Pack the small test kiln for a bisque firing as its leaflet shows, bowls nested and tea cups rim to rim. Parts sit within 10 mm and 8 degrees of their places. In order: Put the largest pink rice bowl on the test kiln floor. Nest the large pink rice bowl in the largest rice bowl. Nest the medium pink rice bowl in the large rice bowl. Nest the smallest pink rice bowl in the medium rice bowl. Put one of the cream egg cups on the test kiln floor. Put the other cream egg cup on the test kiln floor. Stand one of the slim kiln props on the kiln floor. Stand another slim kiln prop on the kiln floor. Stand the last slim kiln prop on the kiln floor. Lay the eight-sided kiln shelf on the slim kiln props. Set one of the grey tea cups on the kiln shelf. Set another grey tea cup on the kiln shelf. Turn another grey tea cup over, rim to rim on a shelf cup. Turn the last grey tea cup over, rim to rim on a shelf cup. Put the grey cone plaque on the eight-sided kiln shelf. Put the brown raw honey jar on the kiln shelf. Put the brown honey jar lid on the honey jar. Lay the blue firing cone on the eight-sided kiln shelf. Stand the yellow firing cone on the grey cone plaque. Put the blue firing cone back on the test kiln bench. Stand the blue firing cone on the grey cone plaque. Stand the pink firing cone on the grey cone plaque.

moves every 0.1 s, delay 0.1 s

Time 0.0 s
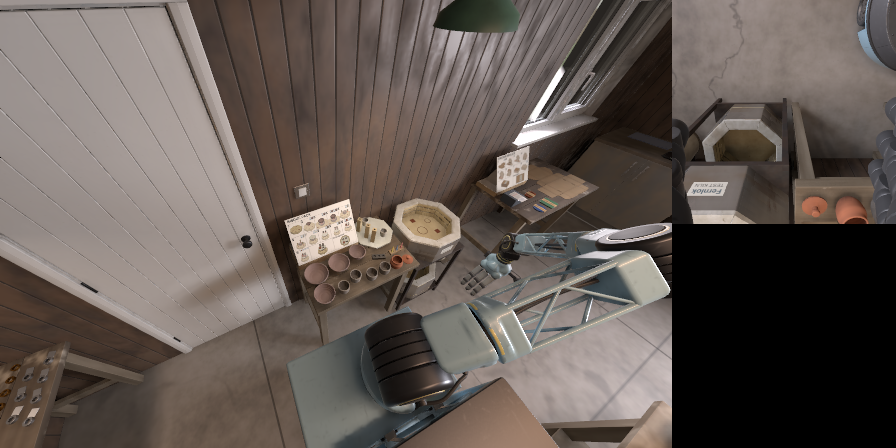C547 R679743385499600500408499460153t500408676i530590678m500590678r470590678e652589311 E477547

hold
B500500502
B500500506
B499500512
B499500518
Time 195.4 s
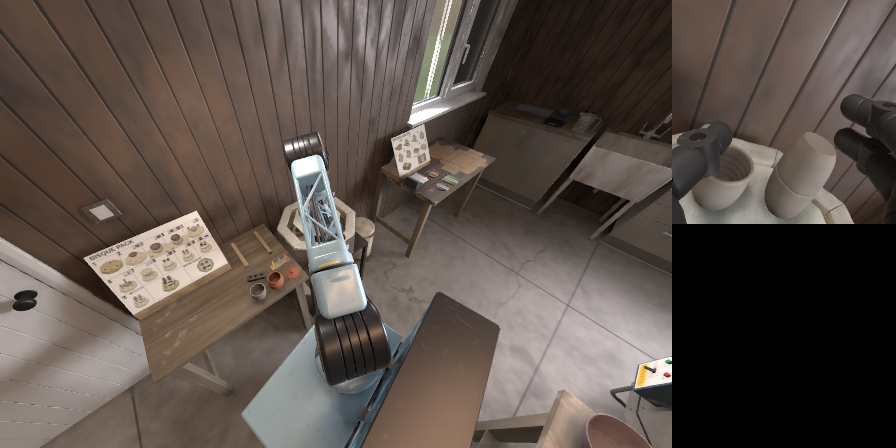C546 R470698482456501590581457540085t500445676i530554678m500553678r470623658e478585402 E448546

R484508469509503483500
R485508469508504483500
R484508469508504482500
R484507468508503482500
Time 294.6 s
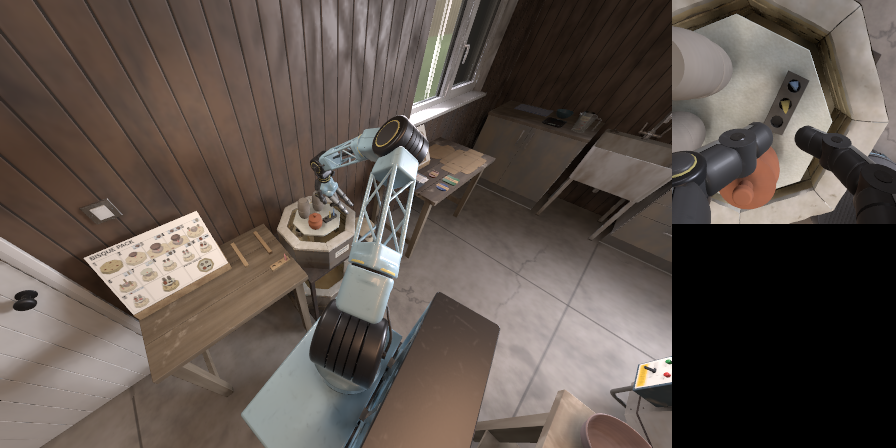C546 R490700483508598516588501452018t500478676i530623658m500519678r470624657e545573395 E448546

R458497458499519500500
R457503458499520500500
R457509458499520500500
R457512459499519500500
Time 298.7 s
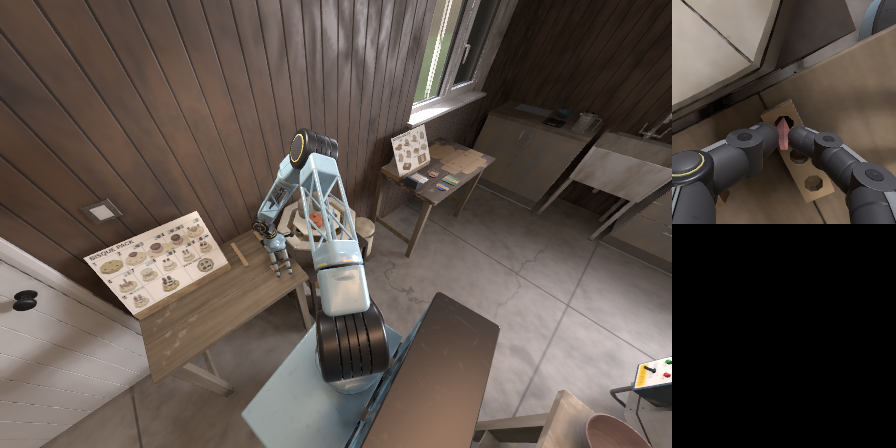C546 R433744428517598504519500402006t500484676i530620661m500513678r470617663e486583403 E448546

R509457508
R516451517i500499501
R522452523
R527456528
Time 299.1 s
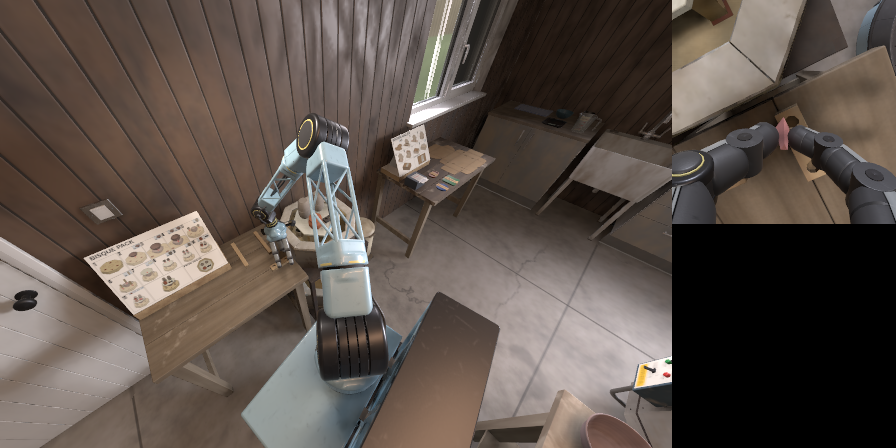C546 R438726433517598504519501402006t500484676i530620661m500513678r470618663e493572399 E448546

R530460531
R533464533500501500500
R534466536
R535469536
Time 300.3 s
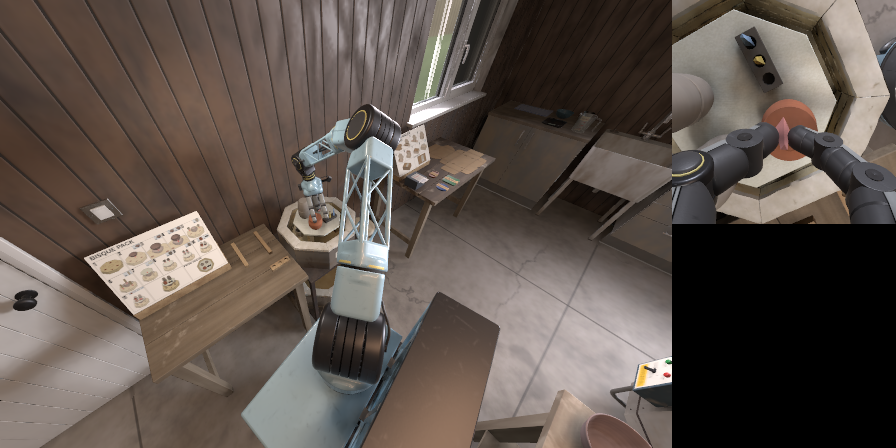C546 R480698477517599503518499402006t500484676i530619662m500513678r470618663e526566396 E448546

R513546514
R505541506
R501530502
R500516500
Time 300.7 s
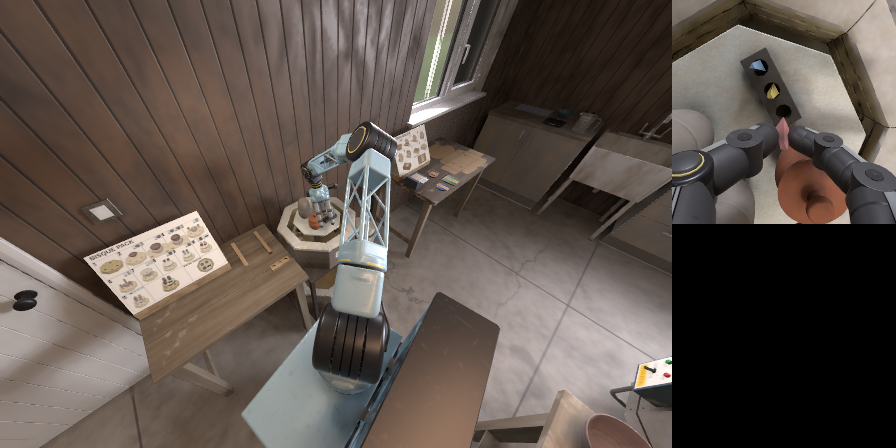C546 R486715482517599502517499401006t500484676i530619662m500513678r470618663e527579402 E448546

hold
hold
hold
hold
R503502499500498499500
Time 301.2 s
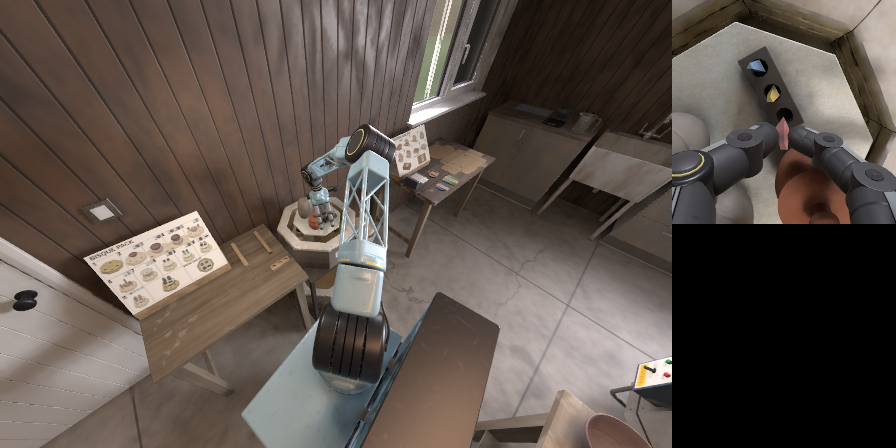C546 R486718482517599503517500402006t500484676i530619662m500513678r470618663e527581403 E448546

R506505499500496499500
R505506499500497500500
R502505499
R500503499
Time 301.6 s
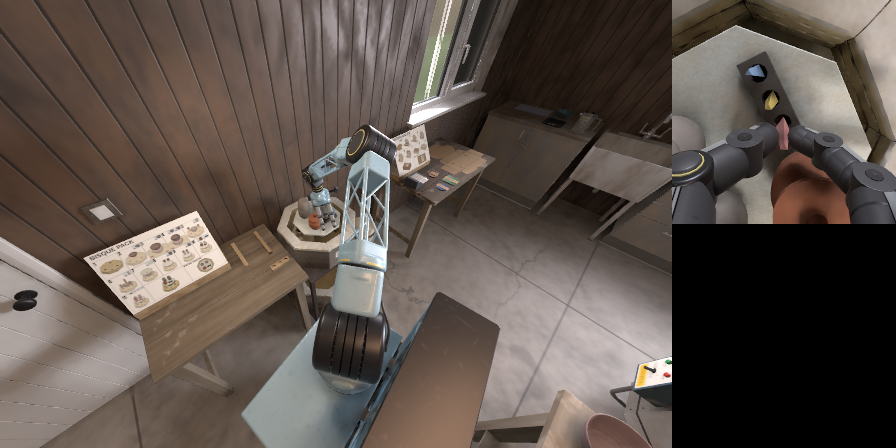C546 R487719482518598503521500402006t500484676i530619662m500513678r470618663e528582404 E448546

hold
hold
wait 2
R500500501
hold
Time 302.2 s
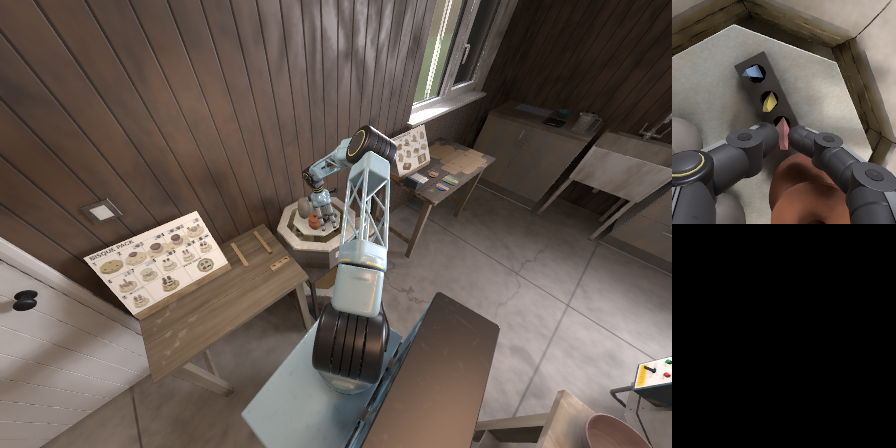C546 R487720482517598503521500402006t500484676i530619662m500513678r470618663e528582404 E448546

R500500501500499500500
hold
hold
hold
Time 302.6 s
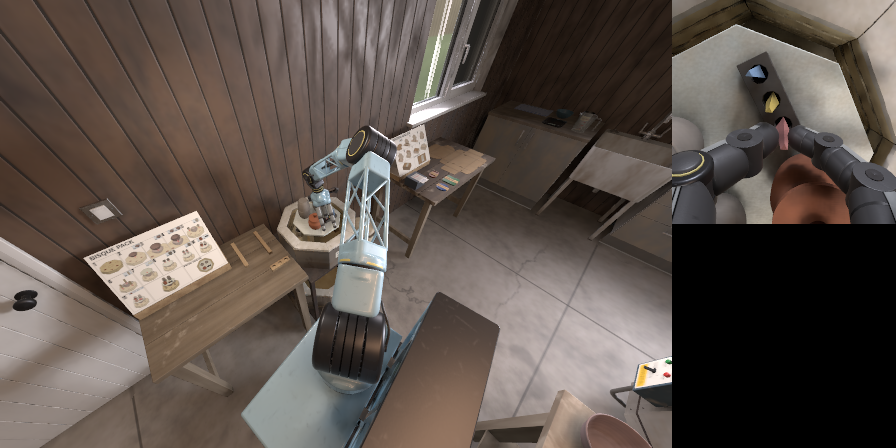C546 R487720482517598503522500402006t500484676i530619662m500513678r470618663e528583404 E448546

hold
R499500499
R499501499
hold
R500502500
hold
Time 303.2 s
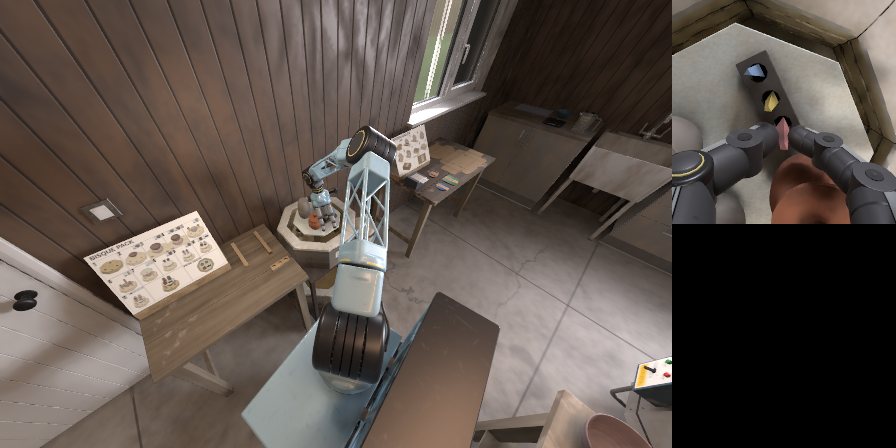C546 R487721482517598503522500402006t500484676i530619662m500513678r470618663e528583404 E448546

R499502500
hold
R500500499
hold
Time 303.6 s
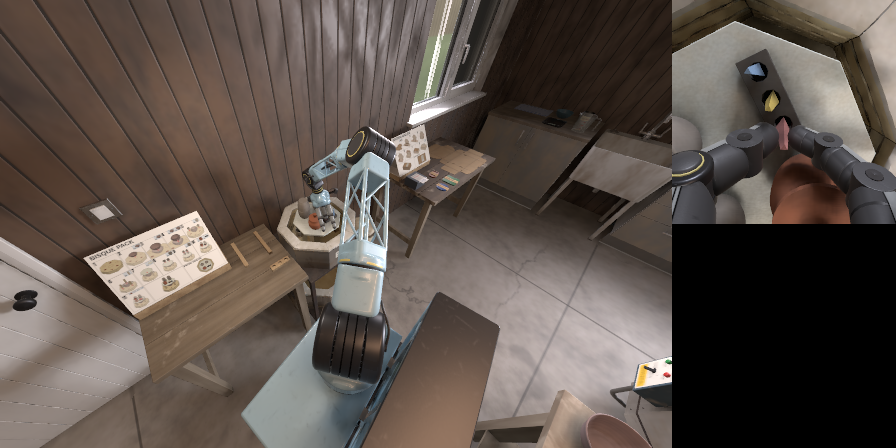C546 R487721482517598503522500402006t500484676i530619662m500513678r470618663e527583404 E448546

hold
R500501500
R500503500
R500504500
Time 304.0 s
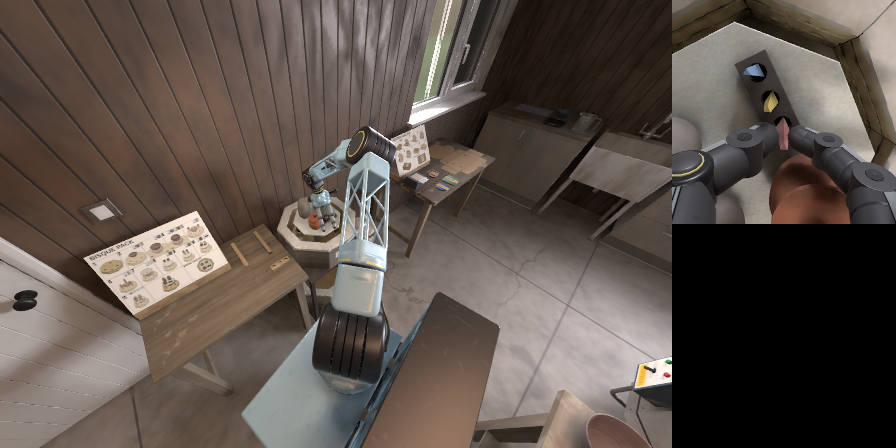C546 R487722482517598503522500402006t500484676i530619662m500513678r470618663e528583404 E448546

R500504500
R500504500
R500504499
hold
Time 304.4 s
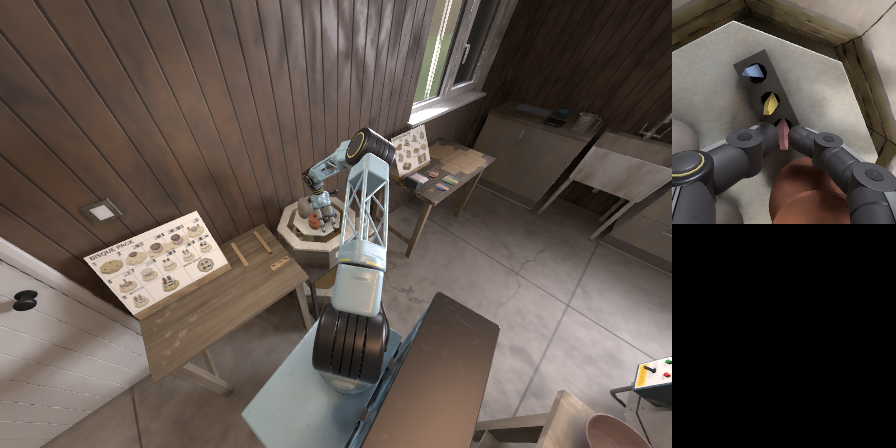C546 R487723482517598503522500402006t500484676i530619662m500513678r470618663e527584404 E448546

hold
hold
hold
hold
Rt500501500m500499500r500501499
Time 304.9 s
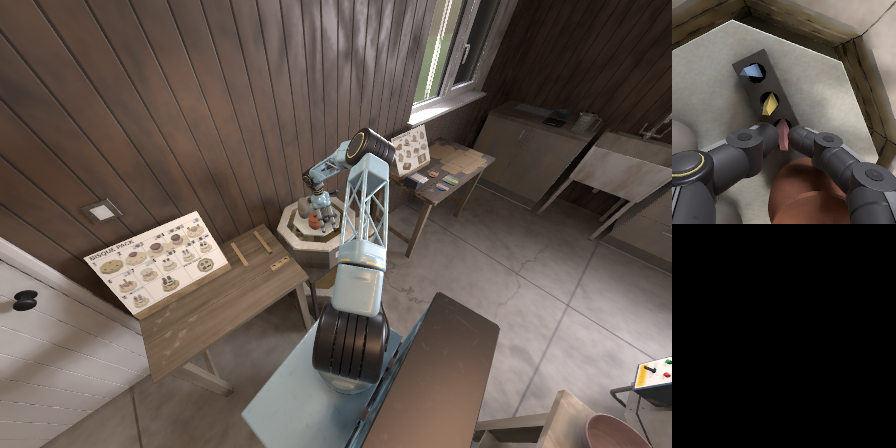C546 R487724482517598504522500402006t500484676i530619662m500513678r470618663e527584405 E448546

Rt500500501m500499500r500501500
Rt500499500m500501500
Rr500501499
Rt500499500m500502500
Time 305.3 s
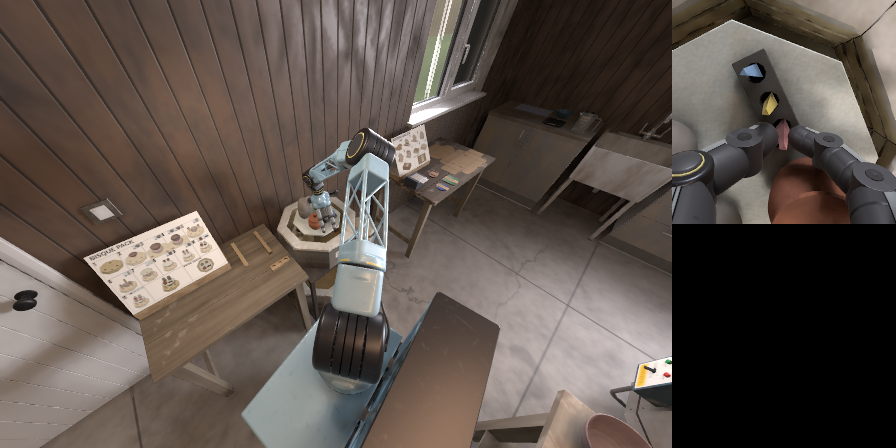C546 R487724482517598503522500402007t500483676i530619662m500514678r470618663e527584405 E448546

Rt500498500m500502500r500499501
Rt500496500m500504500r500499501
Ri500501499m500504500r500501499
Rt500498500i500504497r500504496
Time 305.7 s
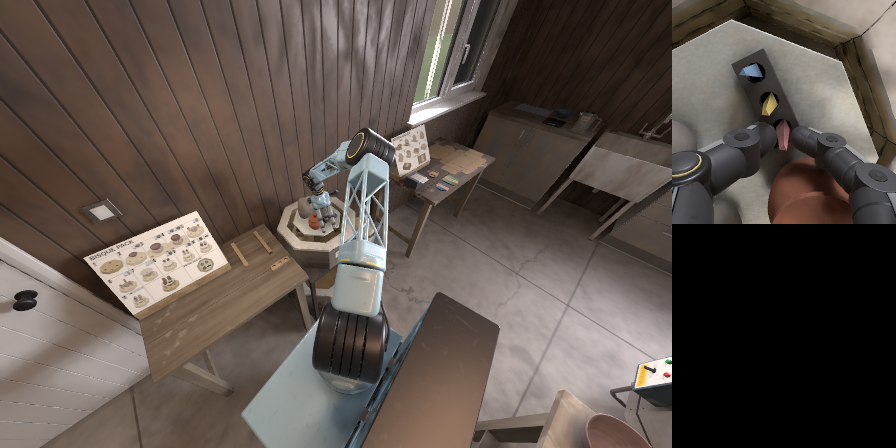C546 R487724482517598503522500402011t500481676i530619662m500516678r470618663e527585405 E448546

Ri500505496r500506495
R500492500
R500479500i500503497r500504497
R497463498i500502498
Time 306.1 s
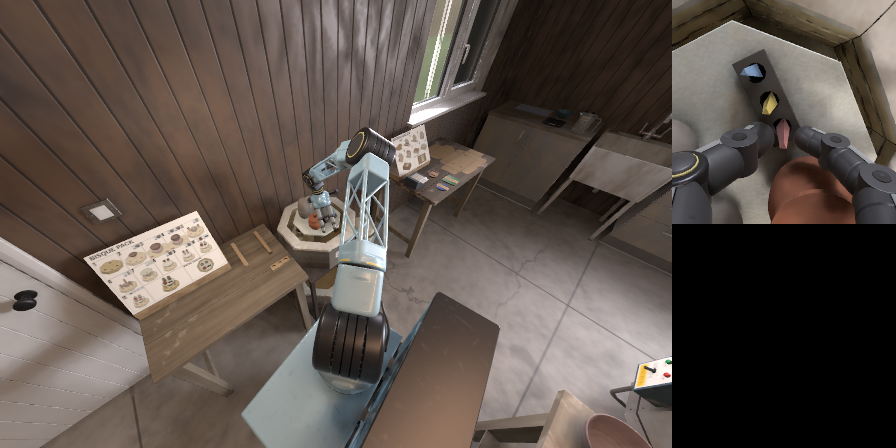C546 R487722482517598503522500402016t500479676i530622659m500519678r470624658e528584404 E448546

R494451495i500503497
R487447490i500505496
R480448485
R473455479i500503497
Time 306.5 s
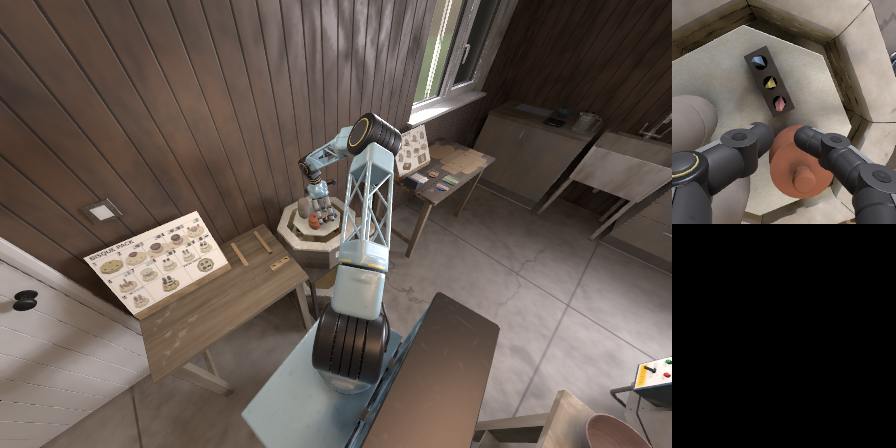C546 R484703479517598504522500402016t500479676i530623658m500519678r470624658e528572399 E448546

R466462474
R460471470
R457479468
R455487466
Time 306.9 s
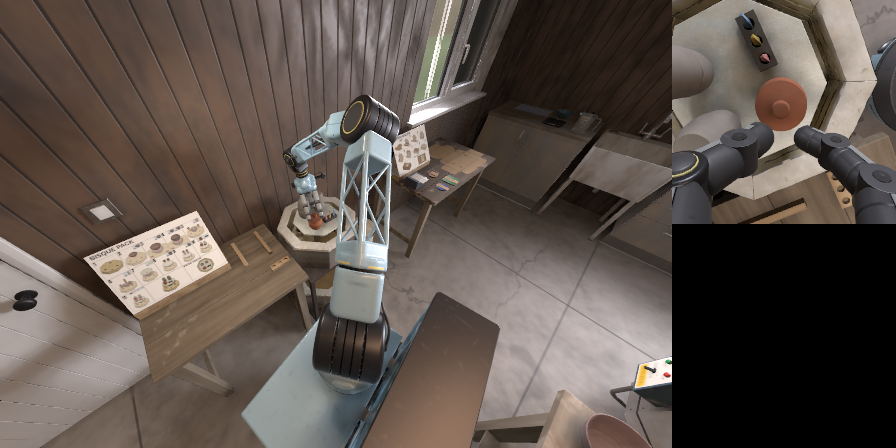C546 R469688469517598504522500402016t500479676i530625657m500519678r470624658e523560393 E448546

R454493465
R454498464
R453501465
R453504465
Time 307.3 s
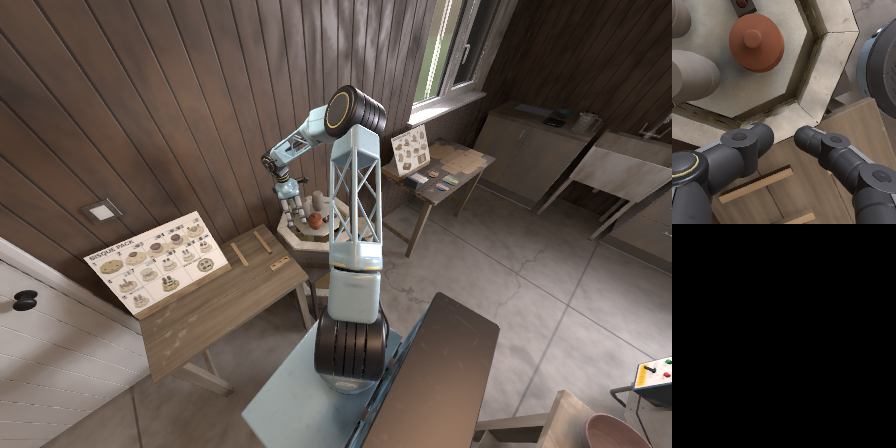C546 R451686454518598504522500402016t500479676i530625657m500519678r470624658e513554389 E448546

R454507465
R454508464
R454508464
R454509464e472504500
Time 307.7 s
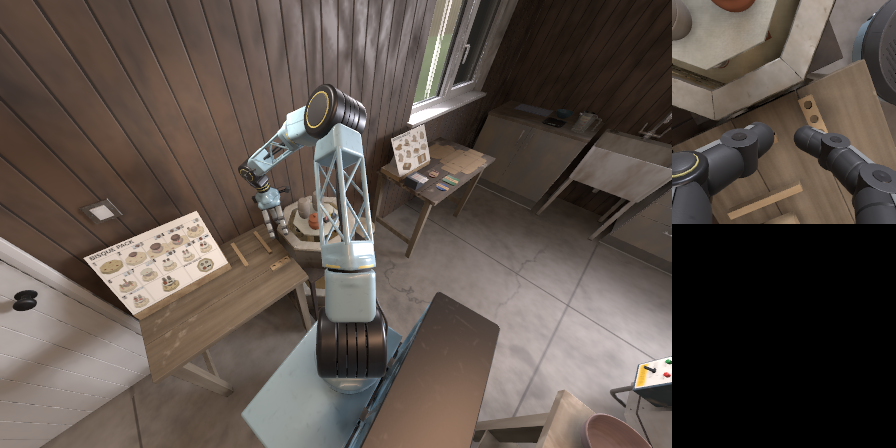C546 R432688440518598504521500402016t500479676i530625657m500519678r470624658e501553388 E448546

R455509465e472506501
R455509466
R454508465
R453509465
